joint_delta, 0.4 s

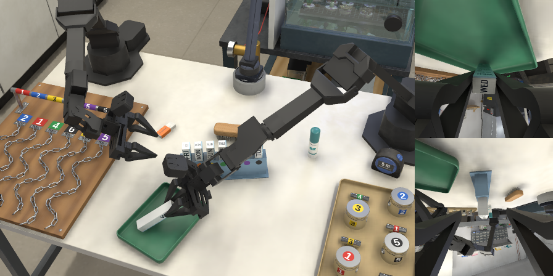R joints 27 34 78 59 77 -107, 425 -92 850, -37 75 -55, -90 -43 2, 66. L joints 40 43 69 30 21 -38, 552 4 788, 45 -62 -65, 81 59 0, 25. Camera 1129 429 1739, -62 -32 -72, -41 91 -6

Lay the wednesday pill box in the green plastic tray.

L502526486408552582489
